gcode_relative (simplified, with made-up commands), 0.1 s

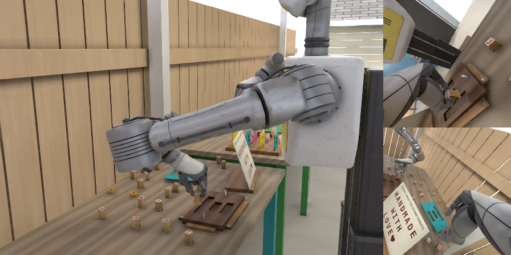R 298 -553 292, 18 10 -98, 85 48 21, 25, tips 14 22 134, 17 79 135, 7 47 80, -11 44 72. L 392 -39 84, -10 -42 -90, 98 -18 -3, 7, tips 16 -34 134, 17 -65 136, 7 -49 67, -11 -47 60. Base. Camera 145 1054 543, 23 -95 -21, -97 -23 -1

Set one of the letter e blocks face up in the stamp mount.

T1 G91 G1 X0.0 Y0.0 Z0.0 A0.0 B0.0 C0.0 S24.5
T2 G91 G1 X-0.6 Y0.0 Z-5.7 A-0.1 B-1.3 C-0.1 S0.0
